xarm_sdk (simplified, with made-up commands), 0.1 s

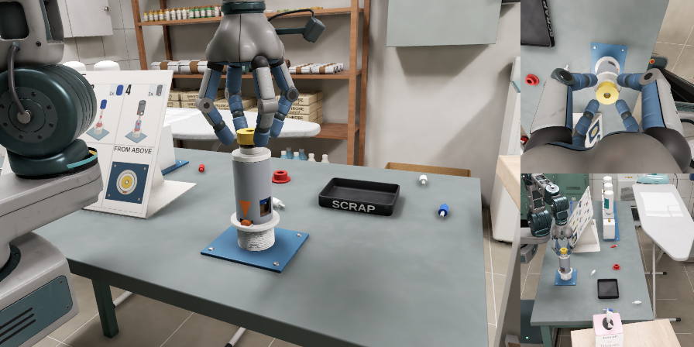R 391 -225 194, 0 0 -100, -80 60 0, 52, tips 0 -36 157, 36 0 158, 0 36 158, -35 0 158. Base. Camera -99 -521 328, 82 47 -33, 48 -87 -5
arm.set_servo_cartesian([390.8, -224.8, 193.9, -179.9, 0.2, -127.2])
arm.set_gripper_position(278)
arm.move_thumb(0.0, -35.6, 157.4)
arm.move_index(35.5, 0.0, 157.6)
arm.move_middle(0.0, 35.9, 157.9)
arm.move_ring(-35.2, 0.0, 157.5)
base.move(0.0, 0.0, 0.0)

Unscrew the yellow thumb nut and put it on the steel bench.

arm.set_servo_cartesian([391.4, -223.9, 193.8, -179.9, 0.2, -126.2])
arm.set_gripper_position(188)
arm.move_thumb(0.0, -23.6, 157.4)
arm.move_index(23.5, 0.0, 157.6)
arm.move_middle(0.0, 22.9, 157.9)
arm.move_ring(-23.2, 0.0, 157.5)
base.move(0.2, 0.0, 0.0)
